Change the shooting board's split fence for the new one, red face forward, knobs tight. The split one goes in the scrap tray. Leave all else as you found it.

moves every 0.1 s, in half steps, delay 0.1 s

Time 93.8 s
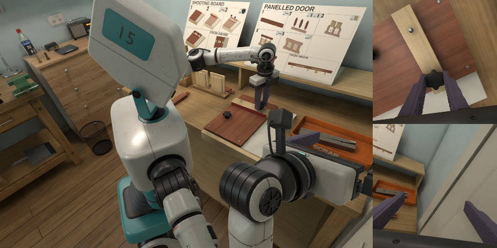C540 R570583317585529545553467422128e508631254 L571660453500600501588499547035e500601476

hold
L501504498498548499500
L501504498498594499500
L501504498500610500500
L501504498500612500500
L501504498500614500500
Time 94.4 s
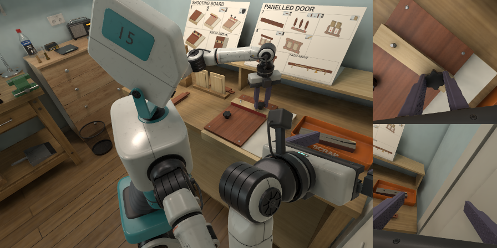C540 R570583317585529545553467422128e508631254 L571660453501600500600499494035e500602477

L501504498500614500500
L501504498500612500500
L501504498500612500500
L501504498500612500500
L501504498502612501500
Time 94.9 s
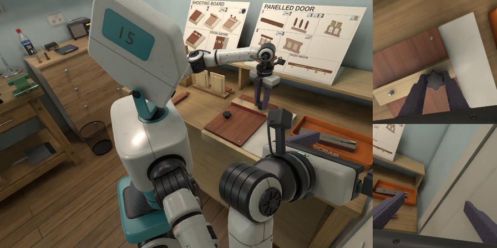C540 R570583317585529545553467422128e508631254 L571660453501600500544499410035e500604477

L501504498502614501500
L501504498502614501500
L501504498502612501500
L501504498502612499500
L501504498501614498500
